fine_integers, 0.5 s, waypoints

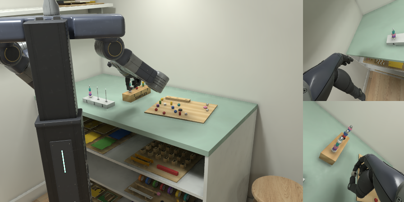R 491 -342 112, 2 -3 -100, 66 -75 4, 5, tips 18 32 106, 18 60 108, 6 44 65, -10 42 57, -22 41 52. L 495 182 218, 0 0 -100, -100 0 0, 96, tips 15 12 123, 21 -106 124, 4 -106 125, -13 -107 122, -28 -104 102. Base. Camera -1185 -183 683, 92 -15 -36, -17 -99 -2
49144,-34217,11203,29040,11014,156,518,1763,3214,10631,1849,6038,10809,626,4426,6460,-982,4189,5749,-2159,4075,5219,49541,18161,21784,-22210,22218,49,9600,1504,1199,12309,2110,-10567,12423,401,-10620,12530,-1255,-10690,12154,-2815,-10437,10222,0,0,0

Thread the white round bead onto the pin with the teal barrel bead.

55799,-23836,12801,26677,16016,272,0,1762,3382,10513,1832,5666,10594,624,4427,6451,-990,4205,5728,-2081,4063,5276,49544,18242,21810,-22211,22223,46,9600,1504,1199,12309,2110,-10567,12423,401,-10620,12530,-1255,-10690,12154,-2815,-10437,10222,-6,7,1
